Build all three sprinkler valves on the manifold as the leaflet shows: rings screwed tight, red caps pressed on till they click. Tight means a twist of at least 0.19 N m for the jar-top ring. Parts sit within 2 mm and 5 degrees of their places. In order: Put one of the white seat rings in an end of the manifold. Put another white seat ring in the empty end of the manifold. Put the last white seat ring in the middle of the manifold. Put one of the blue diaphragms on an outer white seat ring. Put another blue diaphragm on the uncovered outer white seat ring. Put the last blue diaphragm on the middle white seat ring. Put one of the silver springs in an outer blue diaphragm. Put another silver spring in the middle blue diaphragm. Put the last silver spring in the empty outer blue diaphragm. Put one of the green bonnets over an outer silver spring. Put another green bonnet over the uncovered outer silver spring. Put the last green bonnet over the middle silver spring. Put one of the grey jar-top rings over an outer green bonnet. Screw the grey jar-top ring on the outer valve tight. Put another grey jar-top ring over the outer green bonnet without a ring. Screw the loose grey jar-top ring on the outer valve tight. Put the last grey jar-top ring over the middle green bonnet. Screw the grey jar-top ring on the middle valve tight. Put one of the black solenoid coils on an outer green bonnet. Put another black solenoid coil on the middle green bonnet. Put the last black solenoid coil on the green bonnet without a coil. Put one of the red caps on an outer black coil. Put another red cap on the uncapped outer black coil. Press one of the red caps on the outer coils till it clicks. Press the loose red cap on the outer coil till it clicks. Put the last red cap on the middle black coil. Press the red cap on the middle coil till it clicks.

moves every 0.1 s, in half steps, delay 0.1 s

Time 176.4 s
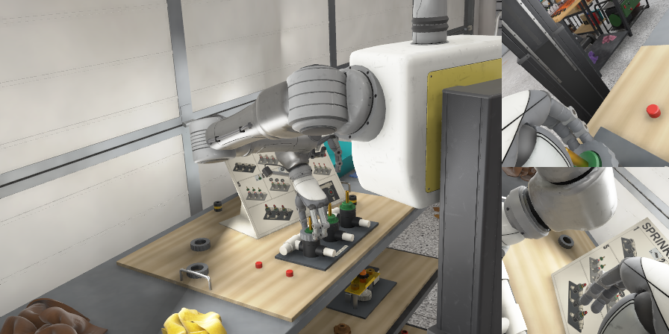C517 R545634656500600500400500503076t511505634i526597636m507597636r489543571e657576643 L530661607500600500454500589052t513484634i525416635m507416635r489453560e473582567

L499498497500496500500
L499498497500494500500i500499500m500499500
L499498497500484500500t500500499i500499500m500499500
L499498497500468500500t500502500i500497500m500497500e481502483
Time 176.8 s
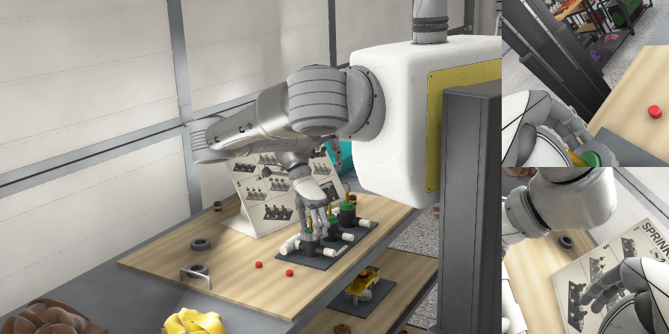C517 R545634656500600500400500503076t511505634i526597636m507597636r489543571e657576643 L530661607500600500452500588056t512487634i526414635m507414636r489453560e472582566

L499498497500438500500t500502500
L499498497502412501500
L498500495503398499500t500499500r500502505e433512428
L498498495501396498500r500503507
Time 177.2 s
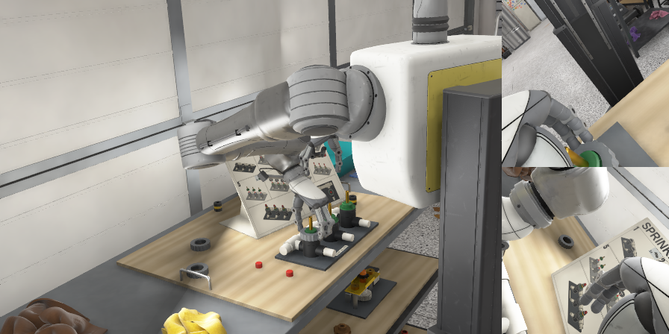C517 R545634656500600500400500503076t511505634i526597636m507597636r489543571e657576643 L530661607499600500421499562061t512489634i526412635m507411636r489453560e465583559

L499498497501394498500r500503507
L499500497503394499500r500501505
L500498496503396497500r500500504
L502496494503396497500r500500503e487578403
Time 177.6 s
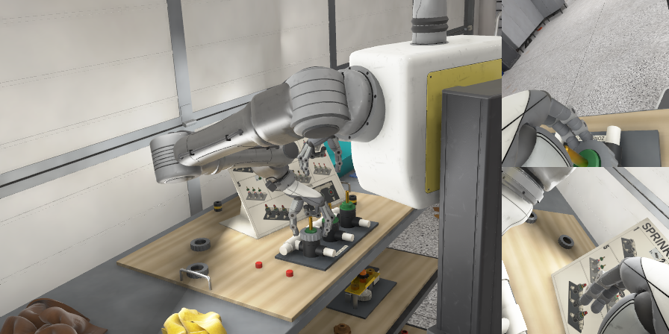C517 R545634656500600500400500503076t511505634i526597636m507597636r489543571e657577643 L530662607498600499400498491060t512488634i526411635m507411636r489456568e453585543

L504498495503396497500
L502500496504396500500
L501500498504396500500
L503498499504394502500
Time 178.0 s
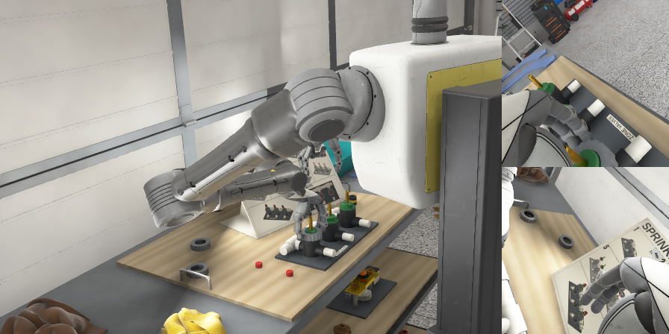C517 R545634656500600500400500503076t511505634i526597636m507597636r489543571e657576643 L530661607500600498433499426060t512488634i526411635m507411636r489456571e454605524

L503498499504394502500
L501500498503394503500
L501500498501396503500
L501498498501398503500
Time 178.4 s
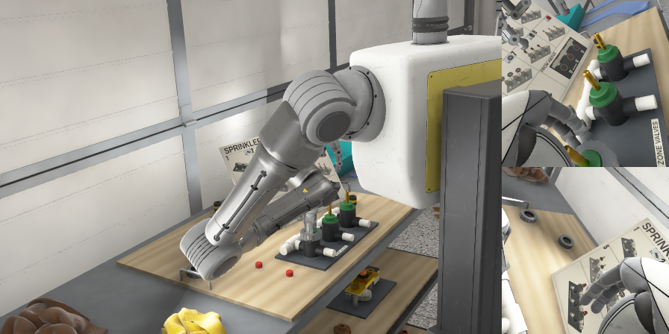C517 R545634656500600500400500503076t511505634i526597636m507597636r489543571e657577643 L530661607501600500502500400060t512488634i526411635m507411636r489456571e475628514

L502498496500412504500e611544525
L502500496500430504500
L501500498498452504500
L499498497499470502500
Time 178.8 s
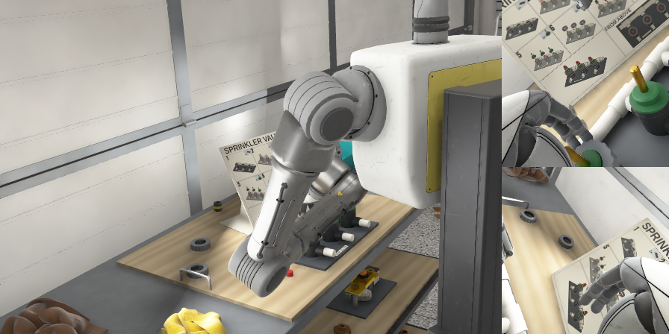C517 R545634656500600500400500503076t511505634i526597636m507597636r489543571e657576643 L530661607501600501560500420060t512488634i526411635m507411636r489456571e497639517

L499498497499484502500
hold
hold
hold
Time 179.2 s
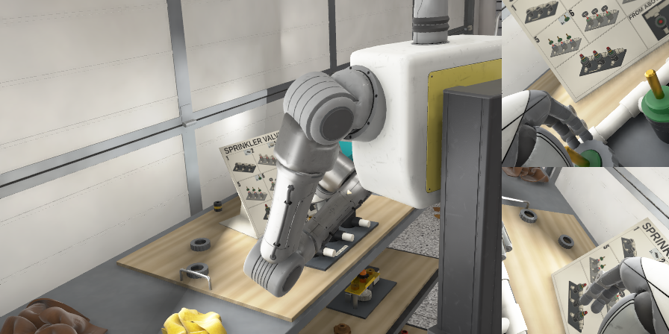C517 R545634656500600500400500503076t511505634i526597636m507597636r489543571e657577643 L530661607501600500571499430060t512488634i526411635m507411636r489456571e503640519

L501498498502502501500t500498500i500502500m500502500
L499498497502506501500t501495500i500505500m500505500
L499498497500514500500t501495500i500505500m500505500
L499498497500526500500t501495500i500501500m500506500
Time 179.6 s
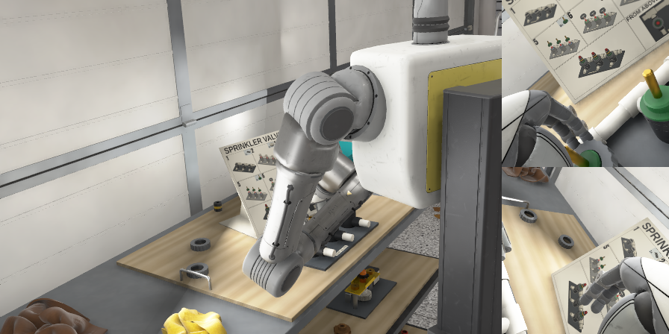C517 R545634656500600500400500503076t511505634i526597636m507597636r489543571e657577643 L530661607500600500569500428055t513485634i526413636m507414636r489456571e502640519

L499498497500548500500t500496500i500502500m500502499e435480490
L499498497500570500500t501488499i499506499m500505498r500500498
L499498497500590500500t501481497i499510498m500509497r500500497
L499498497501602498500t501479497i499511499m500510498r500500497e372432489
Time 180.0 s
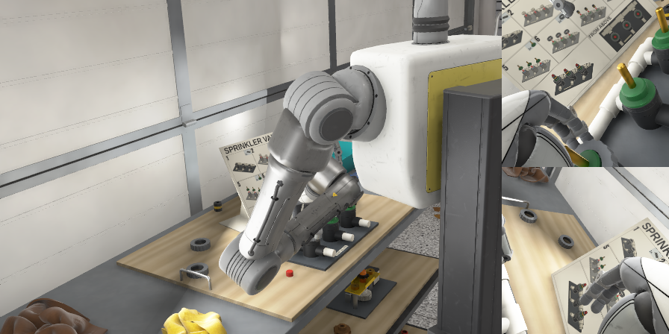C517 R545634656500600500400500503076t511505634i526597636m507597636r489543571e657577643 L530661607499600500536500407053t513484634i526414635m506415635r489456570e491636516

L500498496501608498500t501479497i499511499m500510498r500500497
L500498496500610496500t501479497r500500497
L502498496500610496500t501480497r500500497
L502498496500610496500t501480497m500511498r500499497
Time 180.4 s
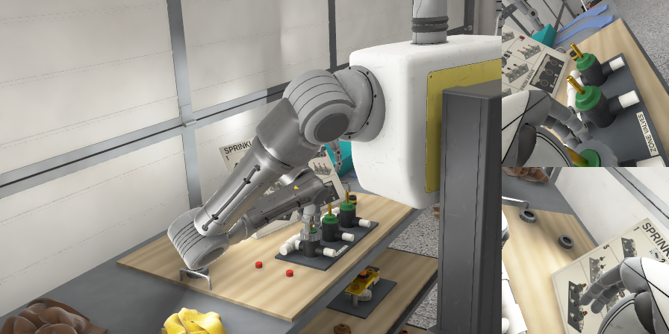C517 R545634656500600500400500503076t511505634i526597636m507597636r489543571e657577643 L530662607499600500460499408052t513483634i525414635m506415635r489456566e465620517

L502498496499610497500t501480497r500499497
L499498497499610497500t501480497r500499497
L499498497498610499500t501479497r500499497e493374614
L499498497498608499500t501479497
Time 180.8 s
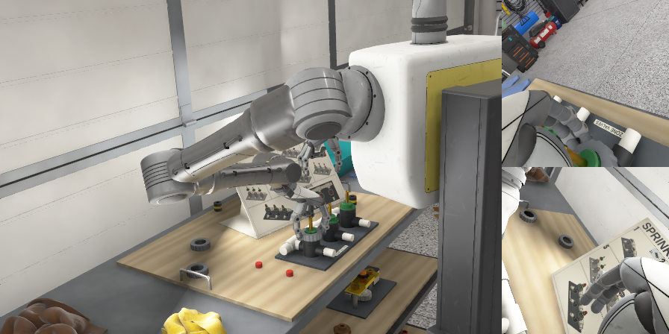C517 R545634656500600500400500503076t511505634i526597636m507597636r489543571e657576643 L530662607499600501407499464052t513483634i525414635m506415635r489455562e450591534

L500498496496610498500t500480496r500499499
L500498496496610498500t500480496r500499499
L502498496496612500500t500480496
L502498496497608501500t500480496
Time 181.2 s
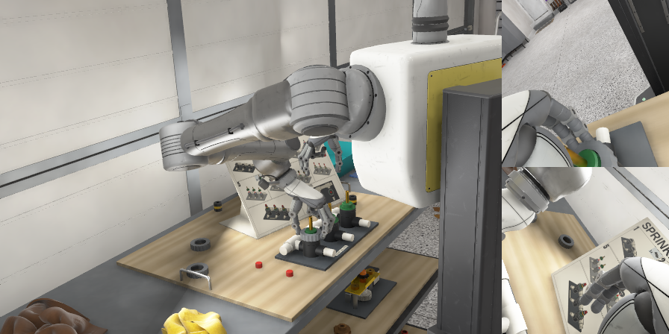C517 R545634656500600500400500503076t511505634i526597636m507597636r489543571e657576643 L530662607500600501409500541052t513483634i525414635m506415636r489454560e458581553

L502498496499592502500t500480497
L500498496499572502500t500479497e556490552
L500496496499550502500t500479497
L500498496499530502500t500479496m501509497
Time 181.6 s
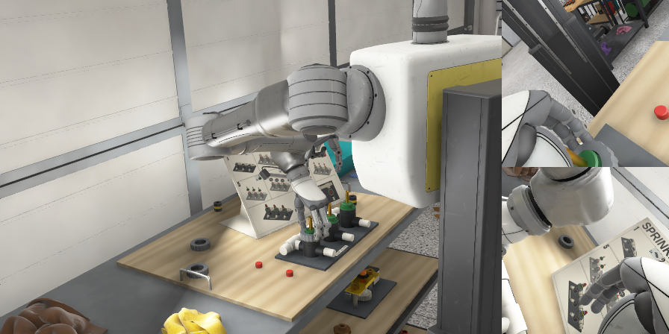C517 R545634656500600500400500503076t511505634i526597636m507597636r489543571e657576643 L530662607501600500449500586052t513484634i525415635m506416636r489454560e470580566

L499498497499514502500t500478496m501509498
Lt500478496
Lt500478496m500509498
Lt500478496
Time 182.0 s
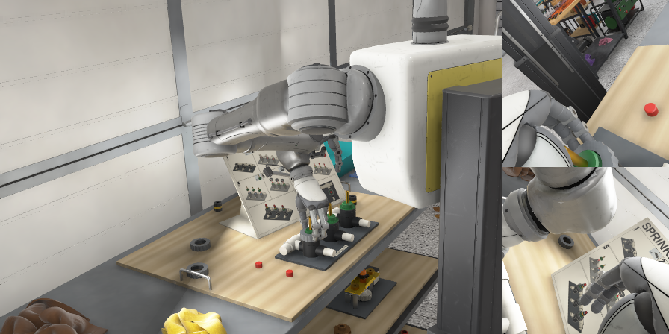C517 R545634656500600500400500503076t511505634i526597636m507597636r489543571e657576643 L530662607500600500457500590052t513484634i526415635m507416636r489454560e474579569

Lt500484497i500507499m500507498
Lt500495500i500503500m500502500
Lt500501500i499500500m500499500
L498498495500498500500i500499500
L500498496500494500500i500499500m500499500
L499498497500482500500t500501500i500499500m500499500
L499498497500464500500t500502500i500497500m500497500
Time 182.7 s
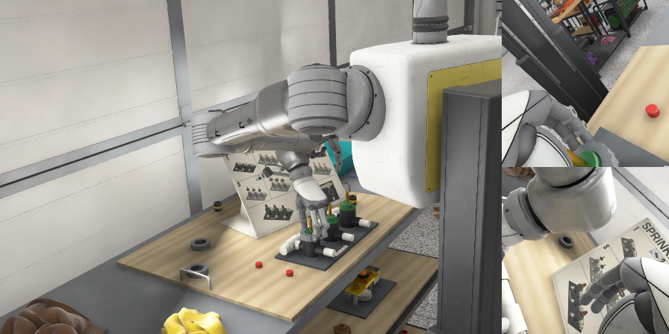C517 R545634656500600500400500503076t511505634i526597636m507597636r489543571e657576643 L530662607500600500454500589056t512487634i526414636m507414636r489454560e473579568

L499498497502432501500t500502500e454508459
L499498497503402499500
L497498497501388498500m500499500r500501502e424508422
L497498497501386498500t500499500r500501506
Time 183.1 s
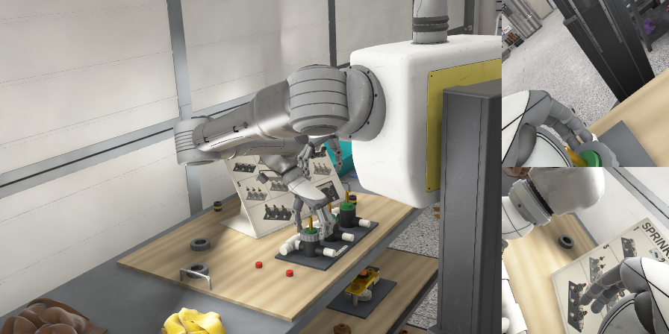C517 R545634656500600500400500503076t511505634i526597636m507597636r489543571e657576643 L530662607499600500415499552061t512488634i526411636m507412636r489454560e464580560

L499498497503386499500r500501507
L502500496503388499500r500501506e450532409
L502496494503390497500r500502505e472580392
L502498494503392497500
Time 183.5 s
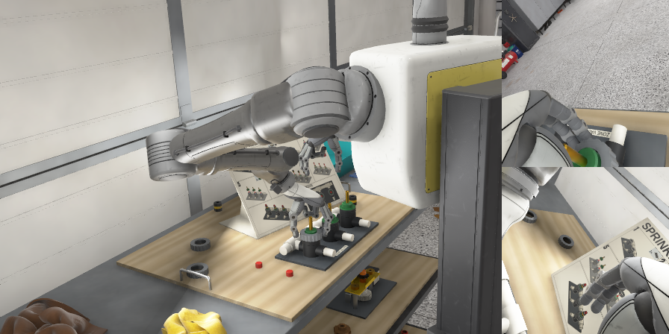C517 R545634656500600500400500503076t511505634i526597636m507597636r489543571e657576643 L530662607498600499403498474061t512488634i526411636m507411636r489455568e452583544

L502498496505390498500e532638390
L503498497504386500500r500500501
L503500499504384500500
L500500500504384502500
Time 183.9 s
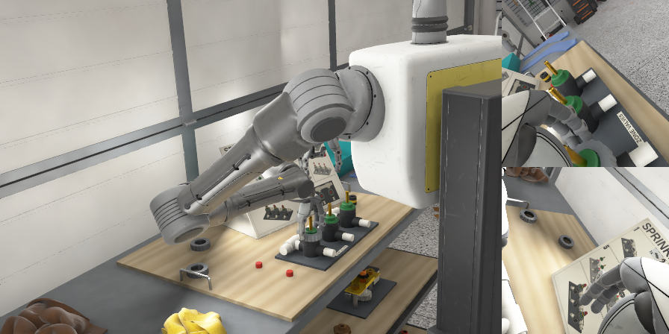C517 R545634656500600500400500503076t511505634i526597636m507597636r489543571e657576643 L530661607500600498451499413060t512488634i526411636m507411636r489457571e456608522

L501498498503400503500
L501498498503418503500
L501500498503442503500
L501500498501462503500
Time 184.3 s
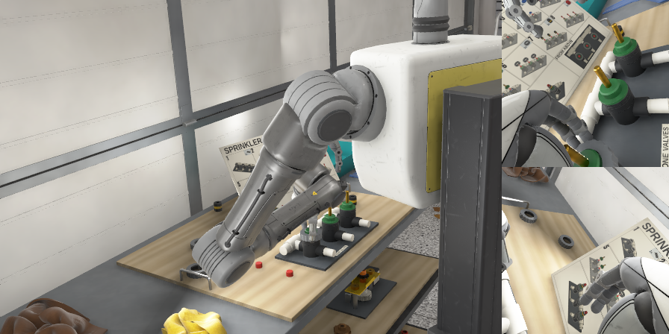C517 R545634656500600500400500503076t511505634i526597636m507597636r489543571e657576643 L530661607501600500515500401060t512488634i526411636m507411636r489457571e477630514

L501498498501482503500
L501498498501494503500
L499498497499498502500
L499498497e494496508
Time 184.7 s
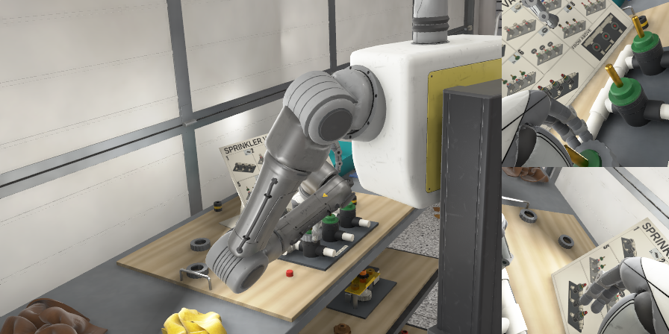C517 R545634656500600500400500503076t511505634i526597636m507597636r489543571e657576643 L530662607500600500527500404060t512488634i526411636m507411636r489457571e484634514

hold
hold
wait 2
L501498498500502500500t500497500i500503500m500503500
L501498498500506500500t501495500i500505500m500506500
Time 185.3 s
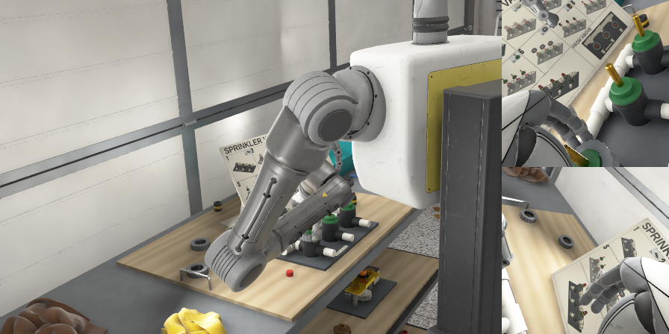C517 R545634656500600500400500503076t511505634i526597636m507597636r489543571e657577643 L530661607500600500527500404060t512488634i526411636m507411636r489457571e484633515

L499498497500514500500i500505500
L499500497500524500500t500501500i500501500m500500499
L500500496500544500500t500493500i499503500m500504499
L500498496500566500500t501484498i499507499m500507498r500500497
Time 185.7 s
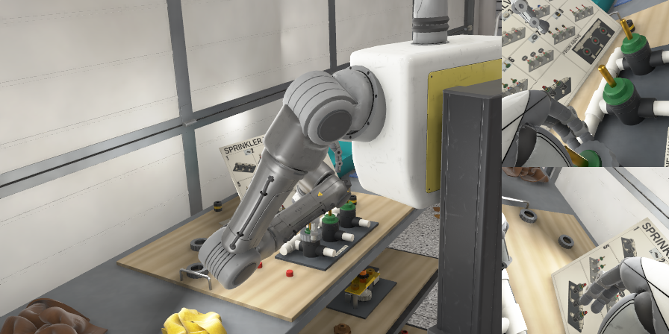C517 R545634656500600500400500503076t511505634i526597636m507597636r489543571e657577643 L530662607500600500514500401056t513486634i526414636m507413635r489457571e480632515

L497498497501586498500t501479497i499510499m500511498e399418513
L499498497501600498500t501480497r500500497
L499498497501606498500t501480497i499511499m500512498r500500497
L499498497499606497500t501480497r500500497
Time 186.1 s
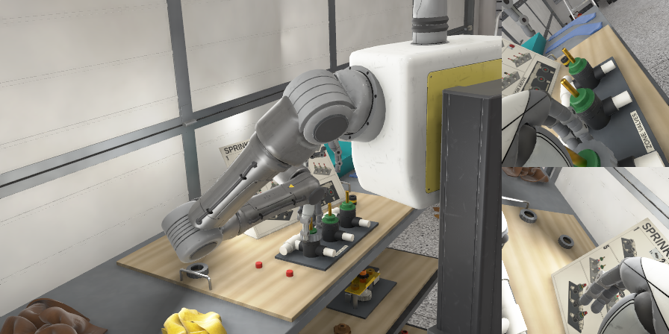C517 R545634656500600500400500503076t511505634i526597636m507597636r489543571e657577643 L530662607498600500453500412053t513483634i525415636m506415635r489457568e462617518

L499498497497604497500t501479497r500499497
L499498497497604497500t501479496r500499497e473360610
L498498499498604499500t501479496r500499497
L499498497498604499500t501479496r500499497
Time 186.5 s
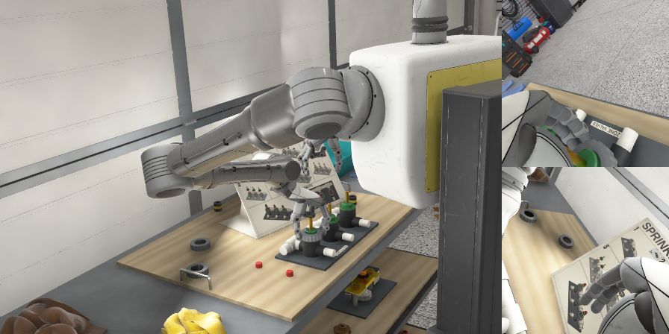C517 R545634656500600500400500503076t511505634i526597636m507597636r489543571e657576643 L530662607499600501405499469052t513484634i525415636m506415635r489456563e450589536

L499498497498606499500t501479496
L501498498498608499500t500480496r500499498
L501498498497606501500t500479496r500498499
L502498496497604501500t500479496
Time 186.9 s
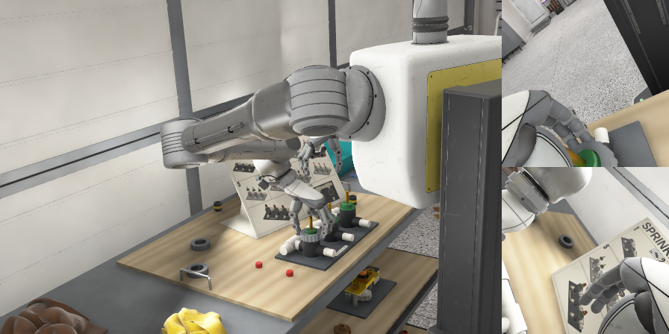C517 R545634656500600500400500503076t511505634i526597636m507597636r489543571e657576643 L530662607500600501409500542052t513484634i525415636m506415636r489454561e458580554

L502498496497590501500t500479496
L502498496499570502500t500479496m500510497
L500498496499548502500t500479496i500510498e541490537
L500498496499532502500t500479496
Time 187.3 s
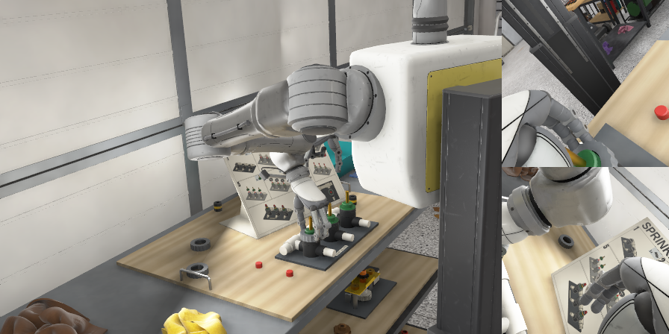C517 R545634656500600500400500503076t511505634i526597636m507597636r489543571e657576643 L530662607501600501447500585052t513484634i525416636m506416635r489453560e470580566

Lt500478496m500509498
L500496496499506502500t500478497
Lt500478496
Lt500478496
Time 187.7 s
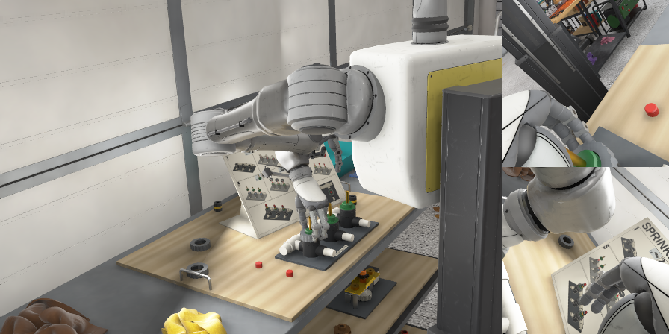C517 R545634656500600500400500503076t511505634i526597636m507597636r489543571e657576643 L530662607500600500456500590052t513484634i526416635m506416635r489453560e473578569

Lt500483498i499507500m501507499
Lt500494500i500502500m500502500
Lt500501500i500499500m500499500
L501498498500500500500
L501498498502494501500i500499500m500499500
L499498497502484501500t500501500i500499500m500499500
L499498497500468500500t500502500i500497500m500497500
L499498497500440500500t500502500
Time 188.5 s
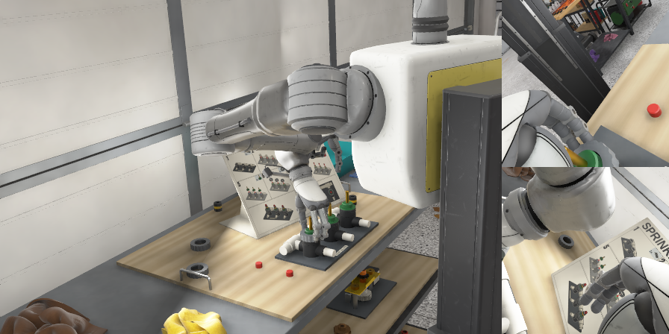C517 R545634656500600500400500503076t511505634i526597636m507597636r489543571e657576643 L530662607500600500453500588056t513487634i526414635m506414635r489453560e472578568

L497500497501414498500e441510444
L497498497501400498500r500501502
L498498495501398498500t500499500r500503506
L500498496501398498500m501500500r500503507
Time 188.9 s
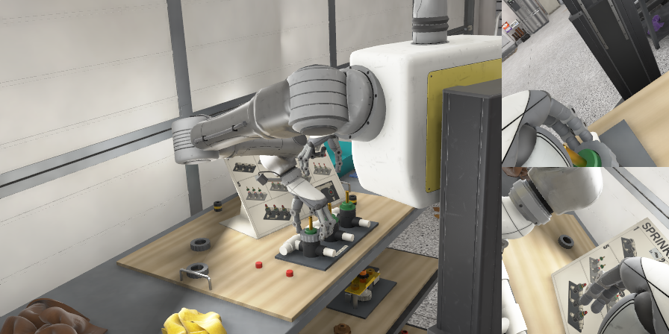C517 R545634656500600500400500503076t511505634i526597636m507597636r489543571e657576643 L530662607499600500418499557061t512488634i526411635m506411635r489453560e462580558

L499498497503400499500r500502507
L500498496503416497500r500501505
L502498494503434497500
L502498496502454496500r500500502
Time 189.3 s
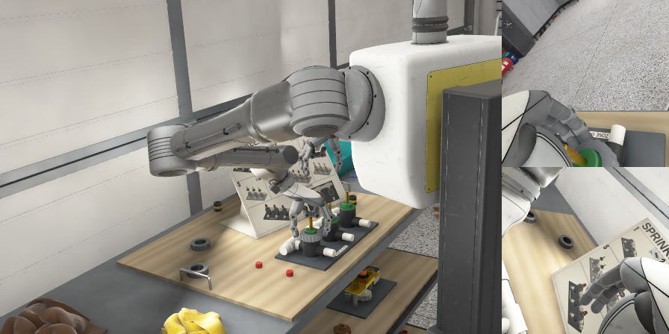C517 R545634656500600500400500503076t511505634i526597636m507597636r489543571e657576643 L530662607499600499402499482060t512488634i526411635m507411635r489457569e451581544

L502498496501470498500e494520473
L501500498503486499500
L501500498
hold
